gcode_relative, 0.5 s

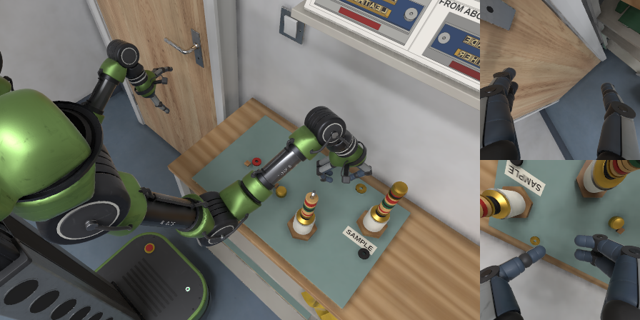R 611 -419 959, 3 -5 -100, -58 81 -6, 39, tips 0 -29 130, 12 28 131, -12 28 131. L 530 258 917, 64 10 -76, -61 -53 -59, 126, tips 0 75 145, 12 -74 147, -12 -74 147. Base. Camera 80 -552 1775, 39 39 -83, 68 -73 -2

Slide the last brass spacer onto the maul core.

T1 G91 G1 X81.3 Y-34.8 Z-62.0 A0.5 B0.4 C-0.7 S39.3
